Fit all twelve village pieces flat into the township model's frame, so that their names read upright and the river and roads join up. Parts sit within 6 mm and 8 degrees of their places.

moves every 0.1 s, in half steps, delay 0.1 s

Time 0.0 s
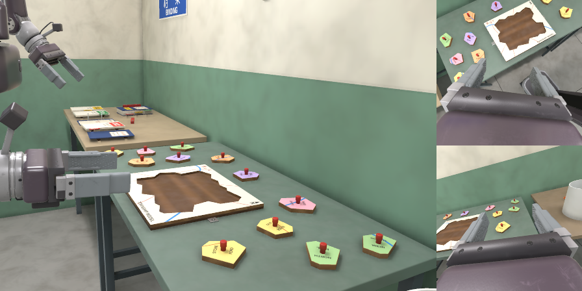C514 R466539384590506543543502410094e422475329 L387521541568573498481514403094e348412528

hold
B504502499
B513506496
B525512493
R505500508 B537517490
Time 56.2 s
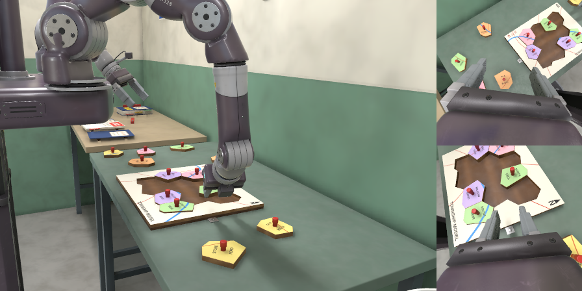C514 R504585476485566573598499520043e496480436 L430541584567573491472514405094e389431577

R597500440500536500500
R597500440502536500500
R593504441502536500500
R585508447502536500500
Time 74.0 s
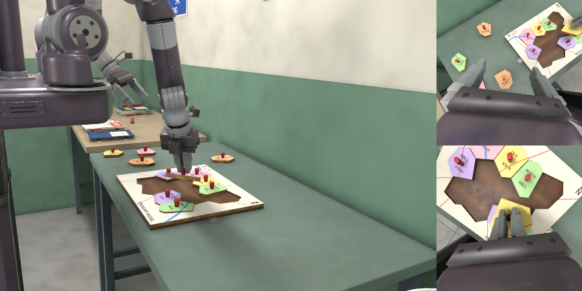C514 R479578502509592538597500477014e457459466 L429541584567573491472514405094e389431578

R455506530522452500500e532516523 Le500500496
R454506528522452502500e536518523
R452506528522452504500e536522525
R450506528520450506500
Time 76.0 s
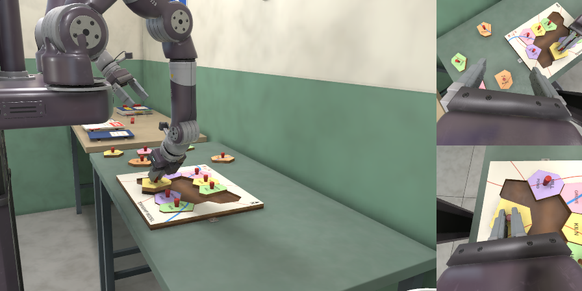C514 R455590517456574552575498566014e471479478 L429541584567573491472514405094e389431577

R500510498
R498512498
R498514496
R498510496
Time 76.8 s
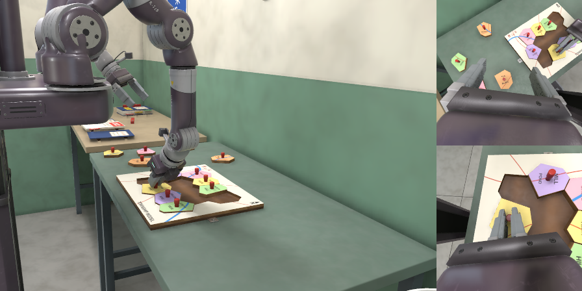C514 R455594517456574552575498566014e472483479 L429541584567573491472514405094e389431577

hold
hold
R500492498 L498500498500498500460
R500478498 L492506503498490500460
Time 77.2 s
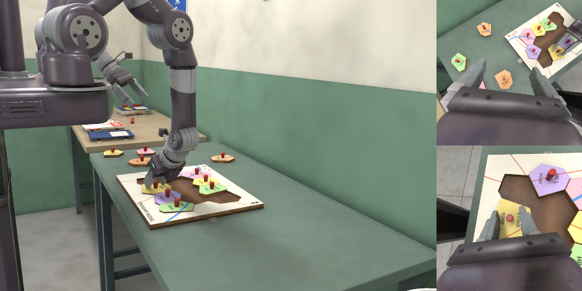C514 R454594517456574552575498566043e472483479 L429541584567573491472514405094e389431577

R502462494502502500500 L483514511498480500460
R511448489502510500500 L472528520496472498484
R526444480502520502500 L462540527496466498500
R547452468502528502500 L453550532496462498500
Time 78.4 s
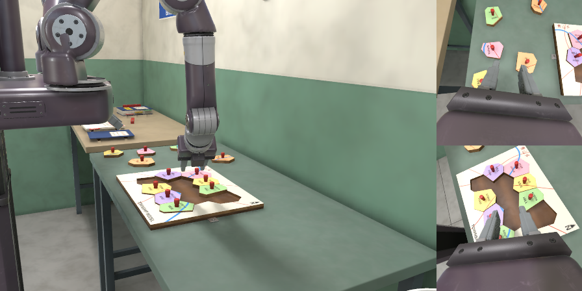C514 R488572493489570571598499517043e481465449 L405569603565570530537505407042e365460590

R594474429504538500500 L445558536498460496500
R596474428504538500500 L449556534498462496500
R596472428502540500500 L458550529498466498500
R594472427502540500500 L472536520498474498500
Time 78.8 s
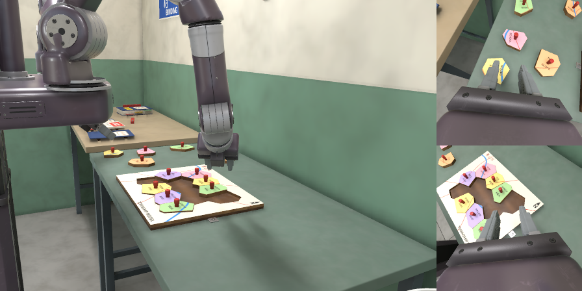C514 R504567480506568573600499493043e483462437 L395579610558569544559502419042e357473591

R594472425502540500500 L483522511500484500500
R594472425504538498500 L492508503500492500500
R592474429504538498500
R586476433502538498500 L500498498
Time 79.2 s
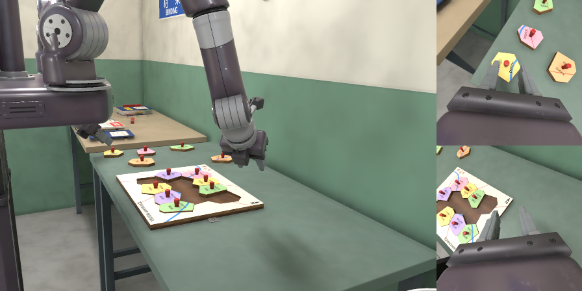C514 R526560463528566570593500463043e483459429 L389587614552568552571500429042e355479591

R569480443502536498500
R547486462502526498500
R528492476500518498500
R513496489
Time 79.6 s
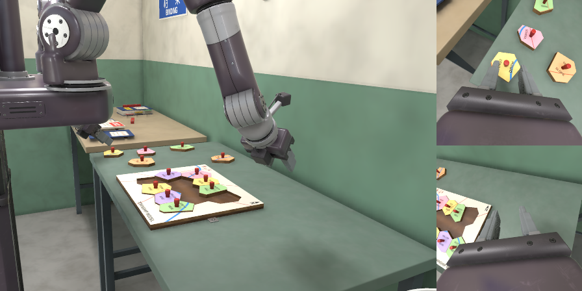C514 R540557453543564563582500443043e484459425 L389586614552568552571500430042e356479591

hold
R500498498
hold
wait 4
L509510513
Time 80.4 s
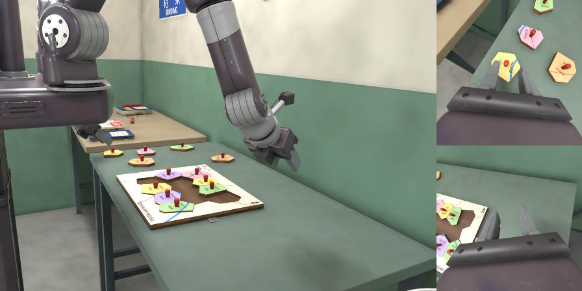C514 R542556451547564561579499439043e483459425 L389586614552568552571500430042e356479591

L516522527
L520534530
L518536524500500500488
L513528515
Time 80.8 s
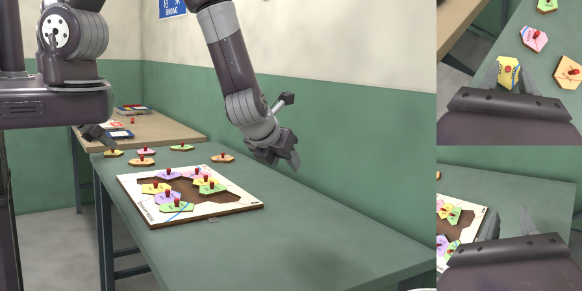C514 R542556451547564561579499439043e483459425 L393592619552568552571500429042e360483594

L505516508
hold
L500500498
hold
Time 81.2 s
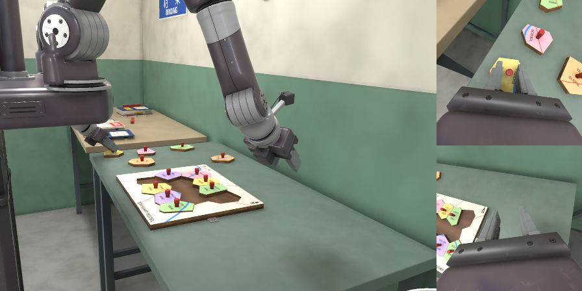C514 R542556451547564561579499439043e483459425 L394595621552568552571500430030e362488595

L500498498500500500470
hold
hold
hold
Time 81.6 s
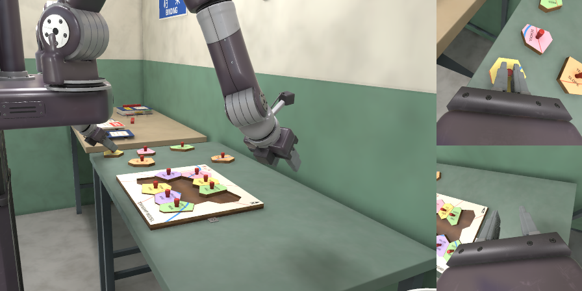C514 R542556451547564561579499439043e484459425 L394595620552568552571500430014e362488595

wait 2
L498482500
L500462498
L507444489500508502500
L518436475498516504500
L534446455496526506500
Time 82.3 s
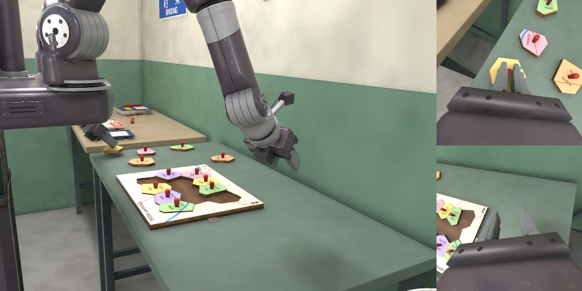C514 R542556451547564561579499439043e484459425 L395589620552569551570500428014e363481595

L547464436493532507500
L559482419491536511500
L568490409491536513500
L570494403493536513500
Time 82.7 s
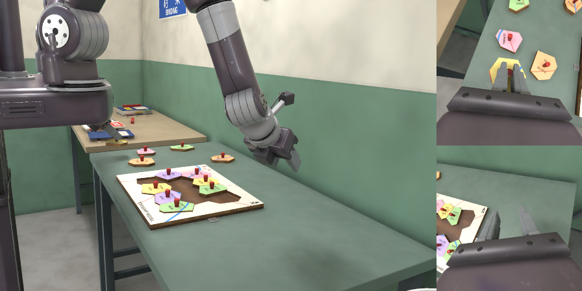C514 R542556451547564561579499439043e483459425 L404581607556574536554501416014e369470594

L568494401493536513500
L568494403495538514500
Re498500500 L568492405495538512500e601488490
L566494405497536510500
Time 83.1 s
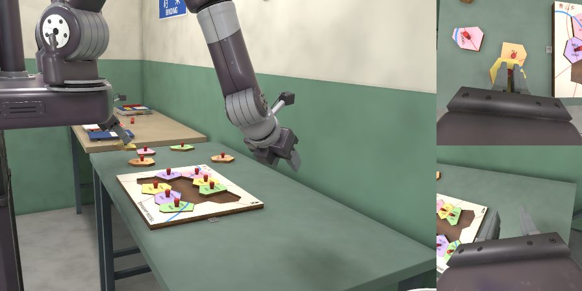C514 R542556451547564561579499439043e483458425 L419580588555581518530501405014e387466592

L566496405497536508500
L566496405498536506500e615494445
L566496407500536504500
L566498407500536500500
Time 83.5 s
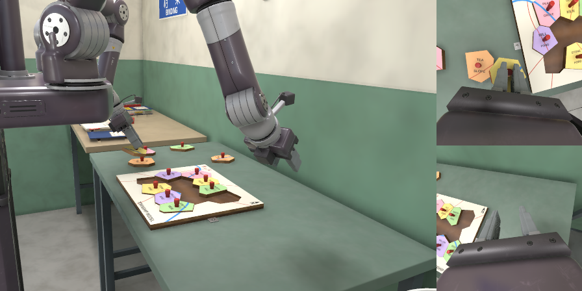C514 R542556451547564561579499439043e483459425 L433579568552585503504500400014e411464585

L566498407498536498500
L568498407498536496500
L568500407497534492500
L568502405497534490500
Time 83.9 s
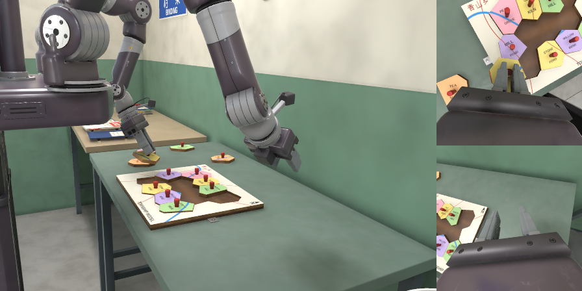C514 R542556451547564561579499439043e483459425 L448579549550586489479500402014e433464568

L568502405495536488500
L570500407493536487500
L570502407491536487500
L568502407491536485500
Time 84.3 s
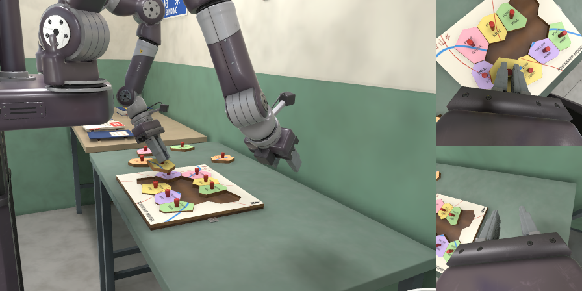C514 R542556451547564561579499439043e483459425 L461580531552582476458501409014e446466549

L568504407489536485500
L566504407487536487500
L561508415487536487500
L550516430489534489500
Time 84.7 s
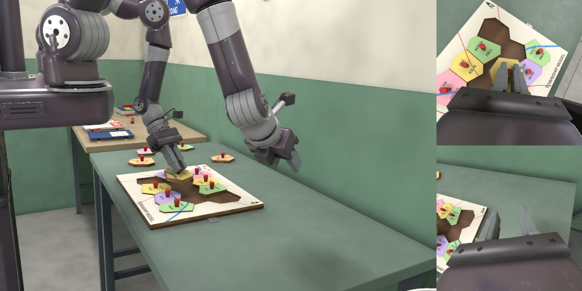C514 R542556451547564561579499439043e483459425 L477581509549575456433500426014e453470535

L536526447491530491500
L518526471492520495500
L507520489496510498500
L502510498498504498500
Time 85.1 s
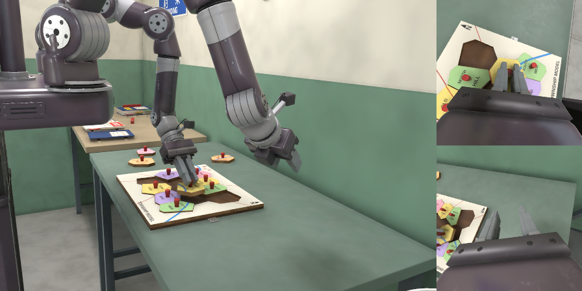C514 R543556451547564561579500439043e483459425 L485586497543569441419500441014e457478531

hold
hold
L498498502
hold
hold
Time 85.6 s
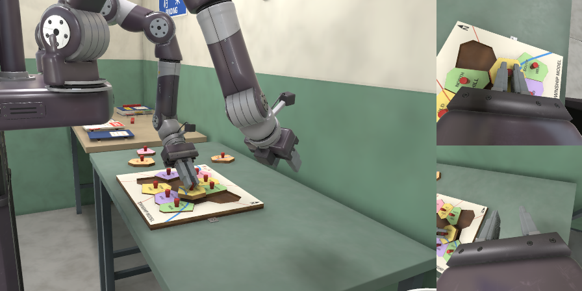C514 R542556451547564561579500439043e483459425 L486588497542568440418500443014e457480531

L498498502
L498498504
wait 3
L502502498502500500500
L508506499504502500500
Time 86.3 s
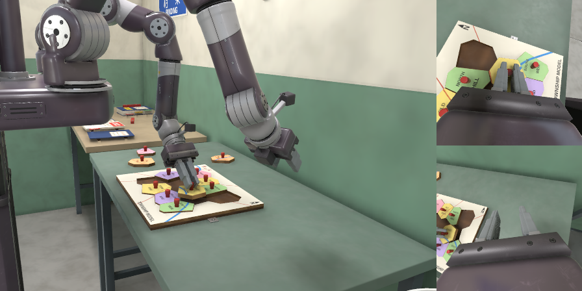C514 R542556451547564561579500439043e483459425 L486588497542568440418500443014e457480531

L506508498
L500510500
L498510500
L498510502
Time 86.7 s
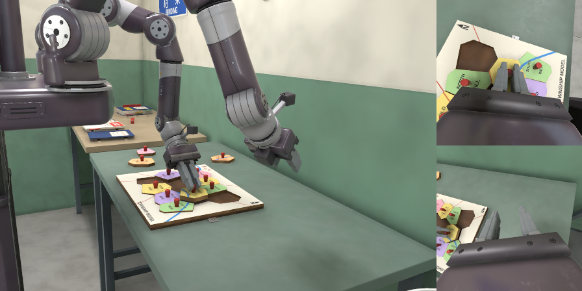C514 R542556451547564561579500439043e483459425 L487590496541569441418501443014e458481531

L498512502
L496514502
L498508500
L498502500
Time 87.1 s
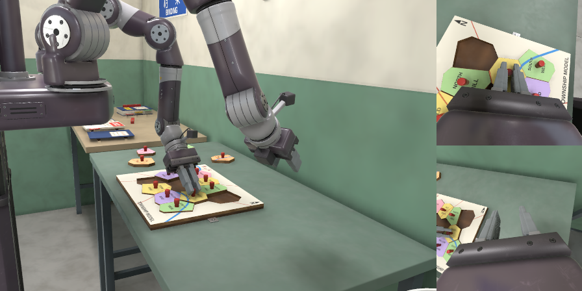C514 R542556451547564561579500439043e483459425 L487592497541569441418501443014e458484531

hold
hold
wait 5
L496498500500500500529
hold
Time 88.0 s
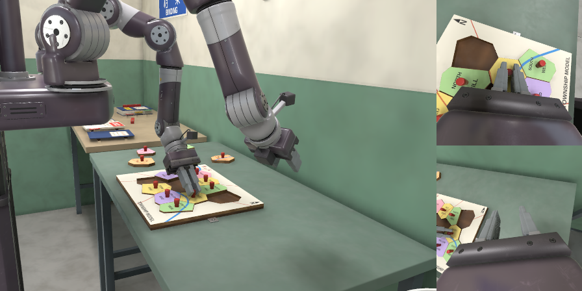C514 R542556451547564561579500439043e483459425 L487593497541569441418501443014e458485531

hold
hold
L498492502
L498482502
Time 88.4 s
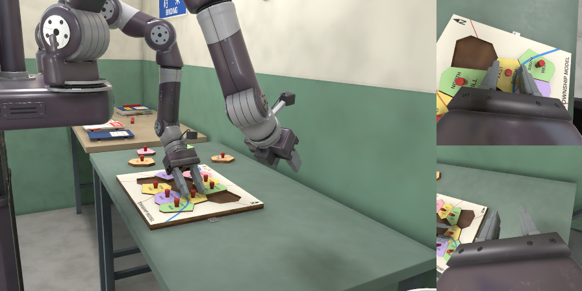C514 R542556451547564561579500439043e483459425 L487593496541569441418501443043e458485530

L496472506500496500500
L491462513500492500500
L479466530500488498500
L466476549500482498500
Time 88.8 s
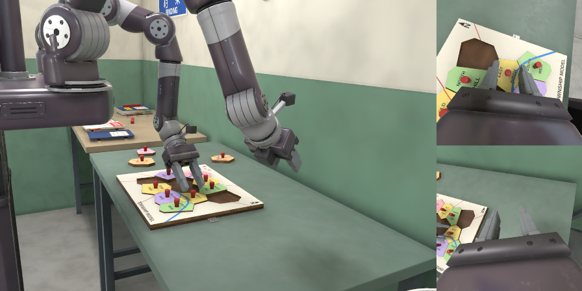C514 R542556451547564561579500439043e483459425 L486588498543570442419501441043e457479531

L454490568500478500500
L447496582500478500500
L440498589498478500500
L438500589498476500500
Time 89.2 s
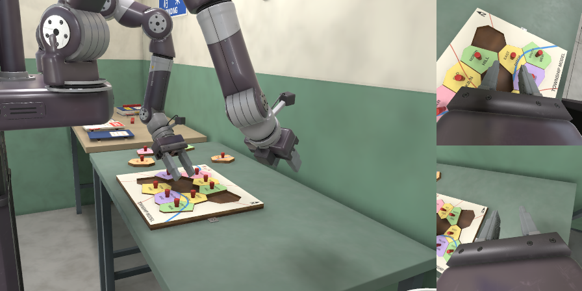C514 R542556451547564561580500439043e483459425 L478585511551569449428501430043e453477542

L438500589500476500500e442506592
L438500591500476500500e432504593
L436500589500478500500e424504594
L438500589500478500500
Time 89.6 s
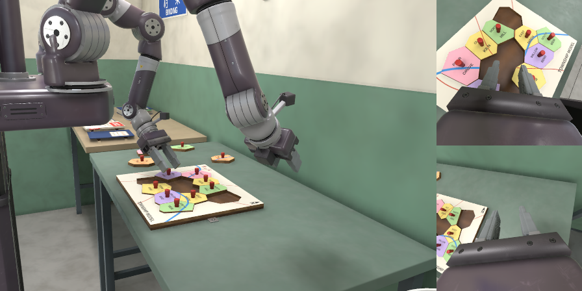C514 R542556451547564561580500439043e483459425 L467585527558569457439501420043e441478562

L438500591500476500500
L438500591500476502500
L438500591500478502500
L440500591500478500500
